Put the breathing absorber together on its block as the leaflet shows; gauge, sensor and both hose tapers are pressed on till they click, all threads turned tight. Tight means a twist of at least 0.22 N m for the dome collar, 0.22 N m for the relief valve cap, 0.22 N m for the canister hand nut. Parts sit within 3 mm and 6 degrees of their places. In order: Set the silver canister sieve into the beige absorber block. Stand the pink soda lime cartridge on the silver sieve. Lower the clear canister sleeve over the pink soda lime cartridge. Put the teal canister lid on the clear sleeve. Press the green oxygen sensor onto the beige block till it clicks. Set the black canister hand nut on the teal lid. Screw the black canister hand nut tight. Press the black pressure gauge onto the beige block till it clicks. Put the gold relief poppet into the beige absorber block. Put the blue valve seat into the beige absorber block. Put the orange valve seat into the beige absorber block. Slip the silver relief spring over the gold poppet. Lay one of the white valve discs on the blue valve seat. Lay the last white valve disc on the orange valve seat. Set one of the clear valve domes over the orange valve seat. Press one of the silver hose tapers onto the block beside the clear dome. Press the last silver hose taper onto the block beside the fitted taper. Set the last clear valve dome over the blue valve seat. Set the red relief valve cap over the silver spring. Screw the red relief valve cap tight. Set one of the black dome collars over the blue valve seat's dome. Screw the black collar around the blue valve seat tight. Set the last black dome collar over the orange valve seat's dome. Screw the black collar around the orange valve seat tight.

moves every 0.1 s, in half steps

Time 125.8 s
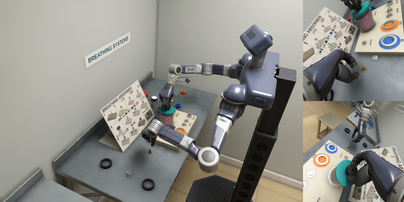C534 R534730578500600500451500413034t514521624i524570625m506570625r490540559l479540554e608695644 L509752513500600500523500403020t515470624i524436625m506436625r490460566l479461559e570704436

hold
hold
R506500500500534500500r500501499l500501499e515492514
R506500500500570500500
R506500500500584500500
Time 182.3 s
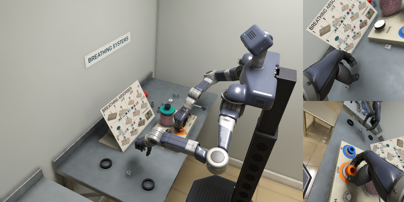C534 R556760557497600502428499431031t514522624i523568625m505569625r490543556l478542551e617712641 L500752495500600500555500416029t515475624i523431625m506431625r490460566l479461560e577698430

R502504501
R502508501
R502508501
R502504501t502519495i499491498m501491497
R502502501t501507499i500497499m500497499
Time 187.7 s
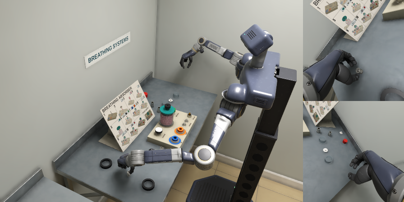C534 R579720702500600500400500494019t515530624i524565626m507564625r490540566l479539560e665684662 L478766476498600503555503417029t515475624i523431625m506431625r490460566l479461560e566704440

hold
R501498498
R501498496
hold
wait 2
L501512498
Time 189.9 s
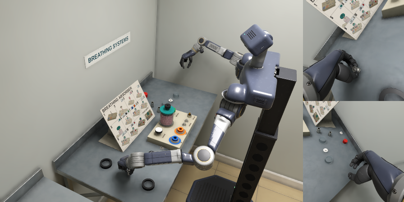C534 R578720702500600500400500494019t515530624i524565626m507564625r490540566l479539560e665684662 L478769476498600503555503417012t515469624i524442625m506442625r490460562l479460556e566706441

L534436529500504500500t501491497i499505498r500500497l500500498e520474470
L554440547500506500500t501490497l500500498e533480469
L569452561502506501500i499505498r500499497l500500498e538488473
L577466570502506501500t501490497i499506498l500499498e537494477
L581476571500506500500t501488497i499507498m500505498r500499498e531498483
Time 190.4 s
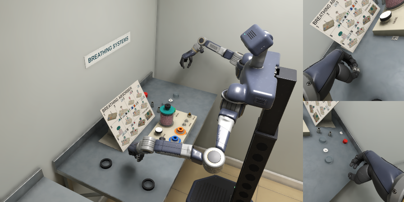C534 R579720702500600500400500494019t515530624i524565626m507564625r490540566l479539560e665684662 L493755489498600503551504414011t515468624i524442625m506442625r490459558l479460552e575701432

L580480572501508498500t501488496m500506497e526498486
L580482572501508498500r500499499l500499499e519496490
L580482572500506500500e515494491
L578482572502506501500e508494494
L578482574502506499500r499499499
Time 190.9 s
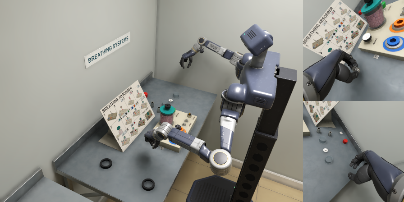C534 R578720702500600500400500494019t515530624i524565626m507564625r490540566l479539560e665684662 L512750507498600503546503411011t515468624i524442625m506443625r490458557l478459551e580700429

L578482574501506498500
L575482577500506500500
L573482579500508500500
L570480580501508498500e454506525
L570480582502506499500e445510535
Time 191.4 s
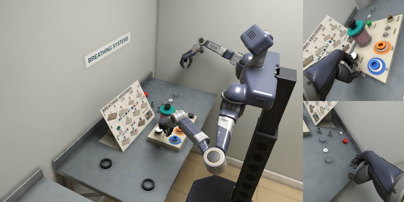C534 R579720702500600500400500494019t515530624i524565626m507564625r490540566l479539560e665684662 L532746528498600503540503409011t515468623i524442625m506443625r490458556l478459551e574701433

L567482584502506501500
L565482585500506500500
L562480586500506500500
L560480588500506500500
L557480589500506500500
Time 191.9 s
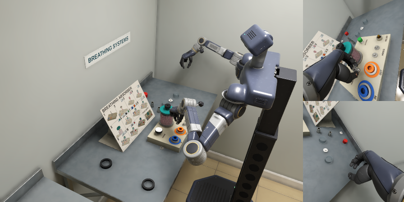C534 R578720702500600500400500494019t515530624i524565626m507564625r490540566l479539560e665684662 L551740554499600503534503406011t515468623i524442625m506443625r490458556l478459551e555707452

L557480589502506501500e433508615
L557482591502506499500e442500621
L555482591502506501500e454496629
L555484591500506500500e466494630
L555490591500506500500t502488497i498508497m500505498r500499500e480492625
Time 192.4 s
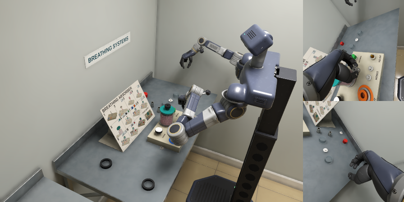C534 R579720702500600500400500494019t515530624i524565626m507564625r490540566l479539560e665684662 L566736580499600503529503404011t515468623i524442625m506443625r490458556l478459551e540707485

L554512588502506501500e496500611
L550536579502506501500e508510587
L536556553502506501500
L520566528502506501500
L508558508
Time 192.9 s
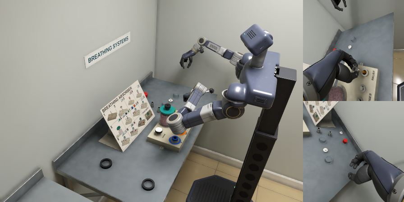C534 R579721702500600500400500494019t515530624i524565626m507564625r490540566l479539560e665684662 L576746598499600503524503403011t515468624i524442625m506443625r490457556l478459551e542711505

L504540499
L501520496502502499500
L501506498
L501500498500500500500
hold
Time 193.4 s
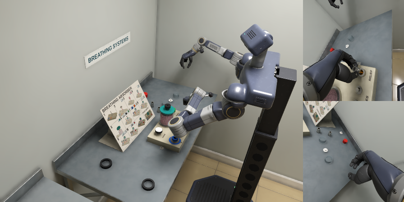C534 R579720702500600500400500494019t515530624i524565626m507564625r490540566l479539560e665684662 L577752599499600504523504403011t515468624i524442625m506443625r490457556l478459551e544714503

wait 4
L499498496
hold
hold
hold
L503500497
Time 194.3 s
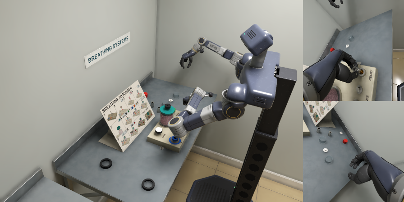C534 R579720702500600500400500494019t515530624i524565626m507564625r490540566l479539560e665684662 L576752598499600504523504403011t515468624i524442625m506443625r490457556l478459551e544714503

L503502495
L503504495
L501504496
L501506496
L501508498
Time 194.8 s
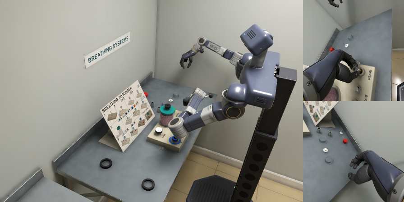C534 R579720702500600500400500494019t515530624i524565626m507564625r490540566l479539560e665684662 L577753598499600503523504403011t515468624i524442625m506443625r490457556l478459551e544714502

L501510498
L501510498
L501510498e498498501
L501508496
L501508496
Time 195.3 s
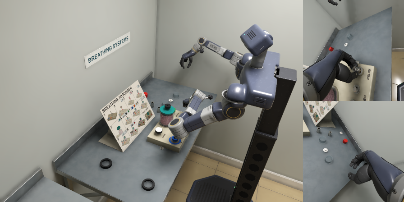C534 R579720702500600500400500494019t515530624i524565626m507564625r490540566l479539560e665684662 L577756598499600504523504403011t515468624i524442625m506443625r490457556l478459551e544715502

L503508497
L501508498
L501506498
hold
hold
hold
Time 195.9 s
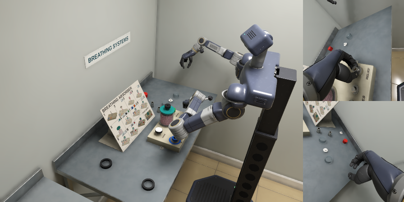C534 R579720702500600500400500494019t515530624i524565626m507564625r490540566l479539560e665684662 L577758598499600504523504403011t515468624i524442625m506443625r490457556l478459551e545716501

L501502498
L501506498t502490497i499506498m500503499
L501506496t501497499i499502499m500501499
L501504496t500501500i500499500m500499500
Lt500502500i500498500m500498500
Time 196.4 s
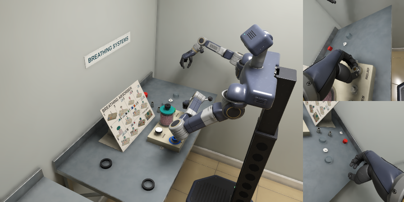C534 R579720702500600500400500494019t515530624i524565626m507564625r490540566l479539560e665684662 L577759598499600504523504403013t515469624i524441625m506442625r490457556l478459551e545716501

Lt500503500i500497500m500497500
Lt500504500i500496500m500496500
Lt500505500i500493500m500493500r500502503l500500503
Lt500502500r500501503l500501503
Lr500502507l501502506
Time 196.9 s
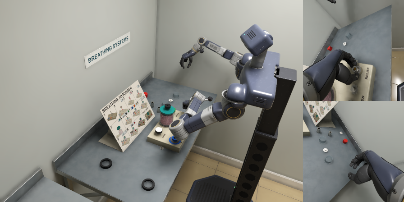C534 R579720702500600500400500494019t515530624i524565626m507564625r490540566l479539560e665684662 L577759598499600503523504403026t514474624i524433625m506434625r490458559l478459554e545716501

Lm500498500r500500504
Lr500500504l500500503
Lr500500502l500500502
Lr500500502
hold
Lr500501501l501500501
L501496498r500501501
L501484498
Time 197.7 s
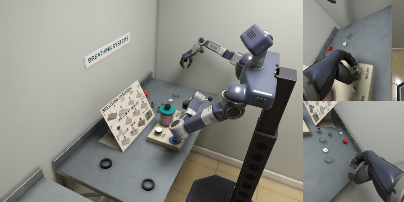C534 R579720702500600500400500494019t515530624i524565626m507564625r490540566l479539560e665684662 L577759598499600504523504403026t514474624i524433625m506433625r490459565l479461559e545716501

L502470499r500500501
L504460507500502500500
L509458523500504500500t501497500i500503500m500503500
L517466554500508500500i499502500m500501500e495470567
L526478583500512500500t500498500i500502500m500502500e504466590
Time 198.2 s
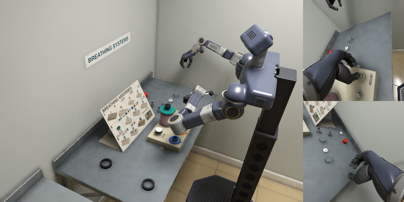C534 R579720702500600500400500494019t515530624i524565626m507564625r490540566l479539560e665684662 L578750604499600503520503402022t515472624i524435625m506434625r490460566l479461559e543711510

L530488592500512500500t500498500i500502500m500501500e513470592
L527492586500512500500t501493498i500504499m500504499r500500498l500500498
L521494563502510501500t500499500i500501500m500501500r500501500l500501500
L514496541502506501500t500495499i499503499m500503499r500500499l500500499
L506498518t500502501i500499500m500500501r500500501l500500501
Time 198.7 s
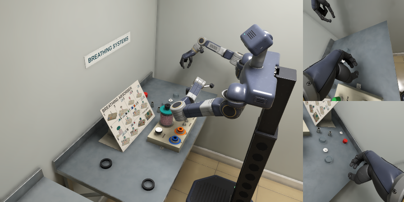C534 R579721702500600500400500494019t515530624i524565626m507564625r490540566l479539560e665684662 L584748624500600502511502401016t515468623i524437625m506437625r490460565l479461559e548706529

Lt500503501i500498501m500499501
hold
Li500499500
B500499501
B501494508
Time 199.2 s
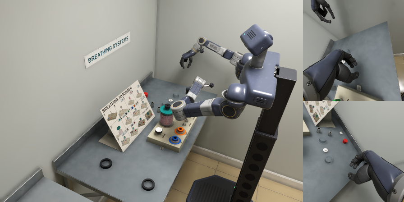C534 R578720702500600500400500494019t515530624i524565626m507564625r490540566l479539560e665684662 L585748625500600503511503401019t515470624i523436625m506436625r490460566l478461559e548706529

B504485522
R500500500 B507474539
L501502504 B509465552
B511458562
B513454568
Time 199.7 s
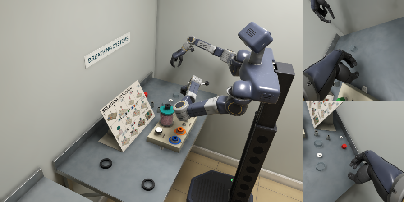C534 R556721705500600500402500478019t515530624i524565626m507564625r490540566l479539560e647684678 L574748630499600503526503403020t515470624i523436625m506436625r490460566l478461559e553706529

B514453570
B513455567
B512459561
B510466552
B507474539
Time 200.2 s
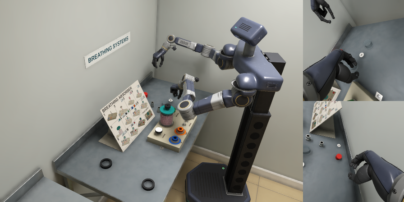C534 R520721702500600499410500456019t515530624i524565626m507564625r490540566l479539560e616684698 L556748634499600502548503412020t515470624i523436625m506436625r490460566l478461559e559706530

B504485524
hold
hold
hold
hold
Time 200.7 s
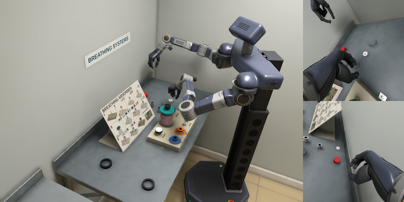C534 R514720700500600500412500452019t515530624i524565626m507564625r490540566l479539560e610684700 L553748632498600503552503415020t515470624i523436625m506436625r490460566l478461559e560706530

hold
hold
hold
hold
hold
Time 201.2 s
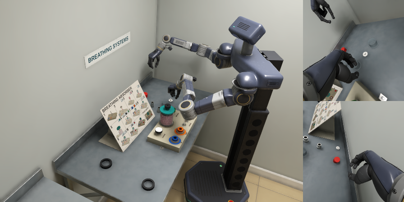C534 R514721700500600499412500452019t515530624i524565626m507564625r490540566l479539560e610684700 L552748633498600502552503414020t515470624i523436625m506436625r490460566l478461559e560706531

hold
L499506510500502500500
L497516526500504500500
L497528543500506500500
L496536557500508500500
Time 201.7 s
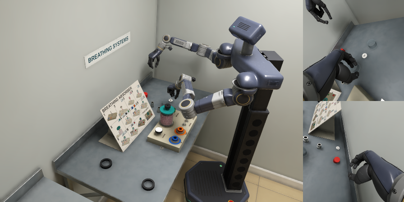C534 R514721700500600500412500452019t515530624i524565626m507564625r490540566l479539560e610684700 L552752639499600502549502413020t515471624i523436625m506436625r490460566l478461559e561706536

L493542568500510500500
L492544572502510501500e518494573
L493542568502510501500
L493538560502508501500
L495528544502506501500
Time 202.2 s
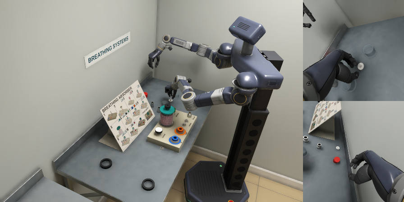C534 R514721700500600500412500452019t515530624i524565626m507564625r490540566l479539560e610684700 L549764657500600502541502409020t515471624i523436625m506436625r490460566l478461559e566705554

L497518528
L499508512501502502500
L501500502
hold
hold
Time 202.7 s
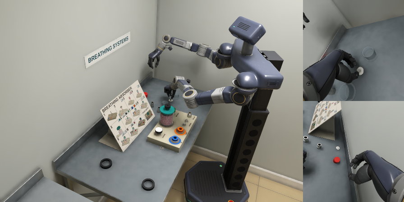C534 R514720700500600500412500452019t515530624i524565626m507564625r490540566l479539560e610684700 L548766661499600502540502408020t515471624i523436625m506436625r490460566l478461559e569705559

L505510497
L505524497t500496500i500503500m500505500
L503528497t500495500i500504500
L501522498m500506499
L502512499t500496500i500504500m500506500
